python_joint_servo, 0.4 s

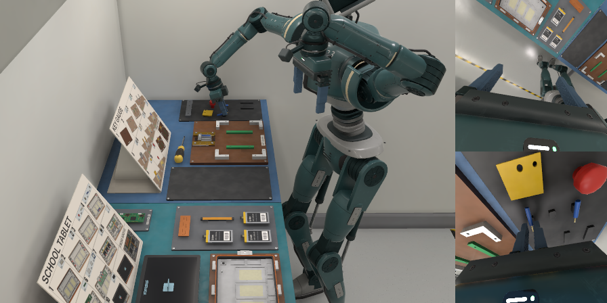R joints 59 84 -98 86 99 -68 23, 265 -515 26, -29 14 -95, -44 -90 0, 12. L joints 160 61 -126 93 -58 115 -151, 360 379 521, 0 0 -100, 0 -100 0, 110. Torso joints 472. Base. Camera 960 1428 1109, -29 -80 -53, -94 34 0
right.servo_j([1.025, 1.466, -1.712, 1.501, 1.728, -1.184, 0.406])
right.gripper.move(0.012)
left.servo_j([2.787, 1.068, -2.207, 1.629, -1.015, 2.012, -2.636])
left.gripper.move(0.110)
torso.move(0.472)
base.move(0.000, 0.000, 0.000)

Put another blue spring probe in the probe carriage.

right.servo_j([1.029, 1.473, -1.708, 1.509, 1.726, -1.191, 0.408])
right.gripper.move(0.000)
